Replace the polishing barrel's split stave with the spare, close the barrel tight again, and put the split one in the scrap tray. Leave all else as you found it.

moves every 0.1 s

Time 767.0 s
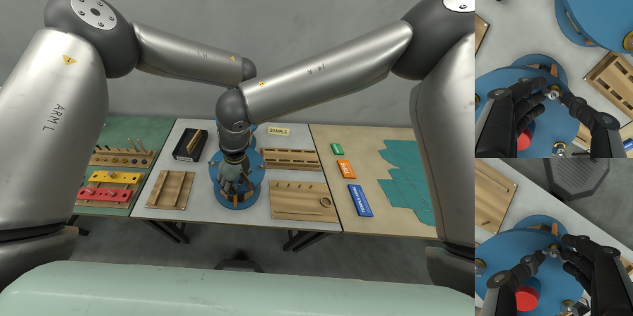C551 R498620319500600500419500441025t500477644i523521646m500520647r477521646e564514310 L502619366500600500583500556023t500522645i523479646m500481646r477479646e450518318

R500484498500476500500t500487500i500512500m500514500r500512500e498484492 L500484498500477500500t500514500i500488500m500486500r500488500
R500479499500486500500t500488500i500512500m500513500r500512500 L499478498500487500500t500514500i500488500m500486500r500488500
R501475499t500489501i500512500m500512500r500512500 L498472497500494500500t500513500i500488500m500487500r500488500
R513474498500495500500t500489501i500512500m500511500r500512500 L487472487500494501500t500512500i500488500m500488500r500488500
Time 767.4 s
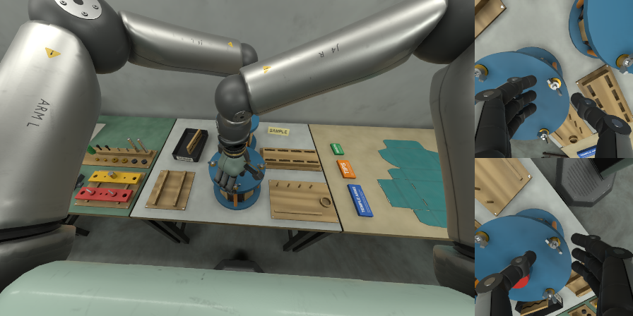C551 R498613319500600500435500424051t500465644i523533647m500533647r477533646e565507307 L502612366500600500568500573049t500534645i523467646m500467646r477467647e448514317

R529475497500489500500 L472476474500490501500
R541479496500485500500 L461482466500486500500
R546483495500483499500 L458486463500485500500
R548486495500482499500e542489478 L458489462500485500500
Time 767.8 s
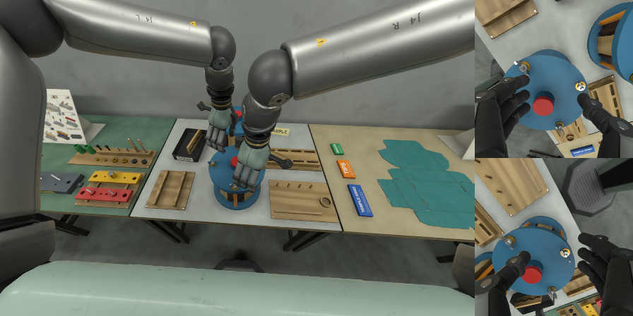C551 R514602318500600500452500412068t500457645i523543647m500542647r477543646e581501300 L487602353500600501553499585068t500543645i523458646m500458646r477458647e427508313

R549487496500482500500e543491475 L458489462500484500500
R550487496499482500500e543495473 L458489462499484500500
R550486496499482499500e540497472 L458489462499484501500e455496475
R546487496500483499500e535499473 L458489462499484501500e458491469
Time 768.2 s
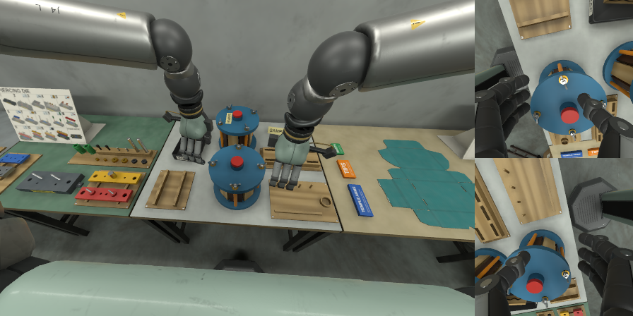C551 R536597316499600500477500403069t500456645i523543647m500543647r477543646e600498287 L469598338500600501531499595069t500544645i523457646m500458646r477457647e405506303

R538489496500486499500e529500477 L458488462499484500500e459493467
R527492497500490499500e519501484 L462490465499486500500e462500470
R514495498500494500500e509501491 L469492472499488500500e470504476
R507498499 L478495482499492501500
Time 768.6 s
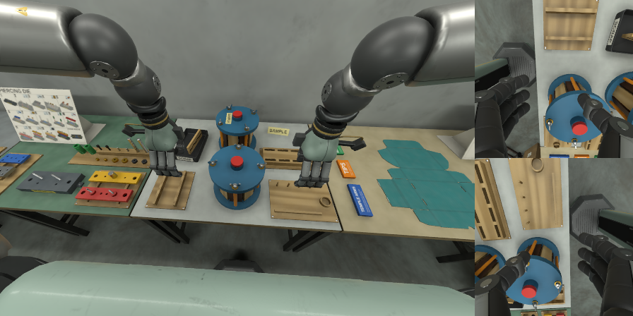C551 R548593316499600500493500400069t500456645i523543647m500543647r477543646e610499280 L453594324501600501510499599069t500544645i523457646m500458646r477457647e388505290

R502499500500499499500 L488497490499496501500
R501500500 L496498495
L499498498500499500500
hold
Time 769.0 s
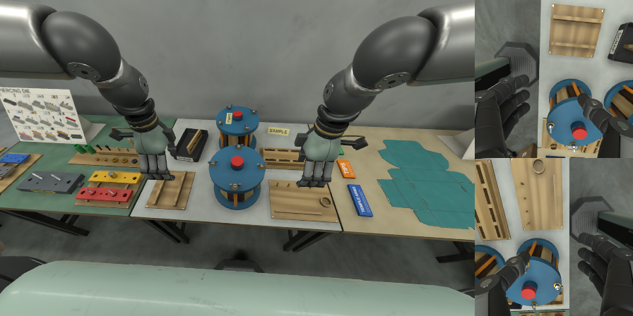C551 R549594316500600500494500400069t500456645i523543647m500543647r477543646e610499279 L449593321500600500506500600069t500544645i523457646m500458646r477457647e385506287

hold
hold
hold
hold
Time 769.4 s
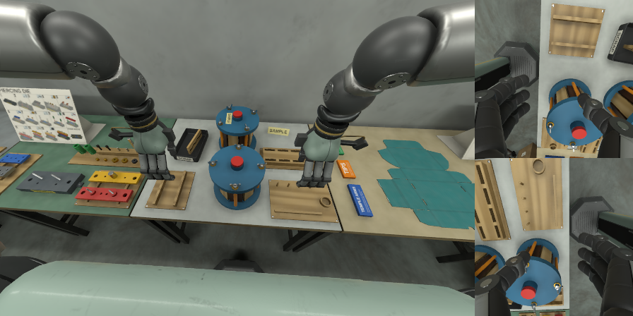C551 R549594316500600500494500400069t500456645i523543647m500543647r477543646e610499279 L449593321500600500506500600069t500544645i523457646m500458646r477457647e385506287

hold
hold
hold
hold
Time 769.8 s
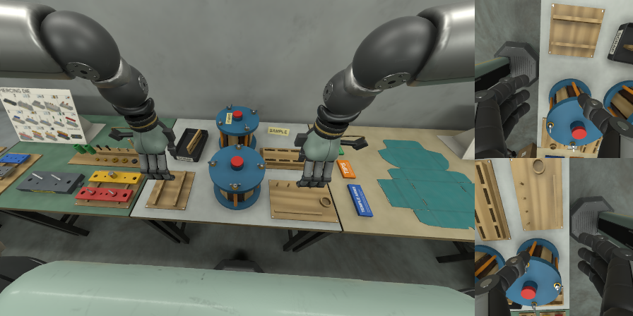C551 R549594316500600500494500400069t500456645i523543647m500543647r477543646e610499279 L449593321500600500506500600069t500544645i523457646m500458646r477457647e385506287

hold
hold
hold
hold
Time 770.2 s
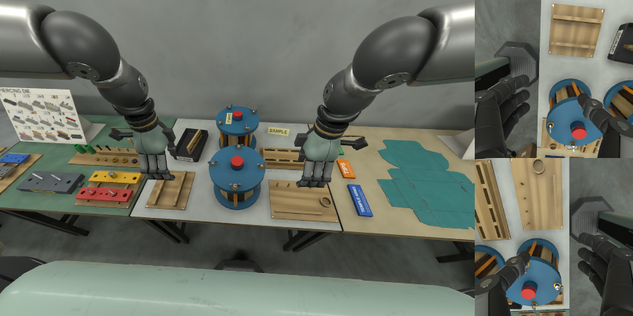C551 R549594316500600500494500400069t500456645i523543647m500543647r477543646e610499279 L449593321500600500506500600069t500544645i523457646m500458646r477457647e385506287

done
